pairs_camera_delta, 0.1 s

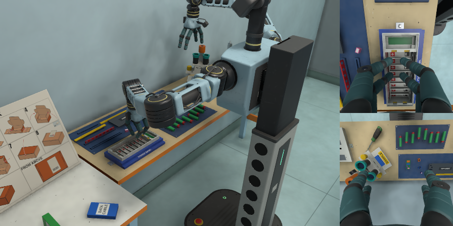R 106 -351 1749, -3 86 51, -66 36 -66, 112, tips 19 -66 131, 19 66 131, -19 66 131, -19 -66 131. L -136 81 1494, 5 81 58, 74 36 -57, 14, tips 19 15 131, 19 -15 131, -19 -14 131, -19 15 131. Base. Camera 901, 3 -86 -51

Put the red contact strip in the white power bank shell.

R: position x=+0 y=+0 z=+0 rotation rx=-0.1 ry=+0.0 rz=+0.0 | L: position x=-57 y=-22 z=+31 rotation rx=-2.2 ry=-1.1 rz=+1.7 grip=+1 index index_x=+0 index_y=-1 index_z=+0 middle middle_x=+0 middle_y=-1 middle_z=+0 ring ring_x=+0 ring_y=+0 ring_z=+0 | base forward=+0 left=+0 turn_left=+0.0
